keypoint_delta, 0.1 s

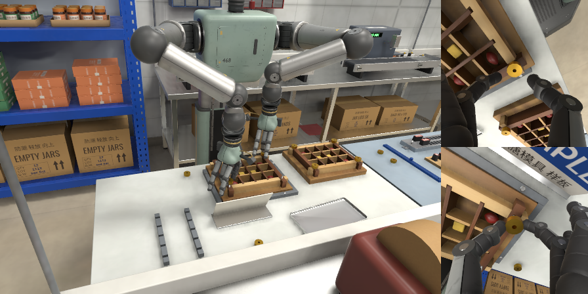R 60 626 851, 0 100 0, -61 0 -79, 21, tips 0 -20 145, 23 78 145, 0 18 147, -23 82 144. L 211 608 1071, 1 100 0, 32 0 95, 36, tips 0 28 145, 23 -101 131, 0 -26 147, -23 -103 129. Base. Camera 713, 2 50 86, 100 -4 0

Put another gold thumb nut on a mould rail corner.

R500503500492501489509501512t500509497i500500500m500486495r500500500 L500500500501500504498500496t500500500i500497497m500500500r500499500 B500500500
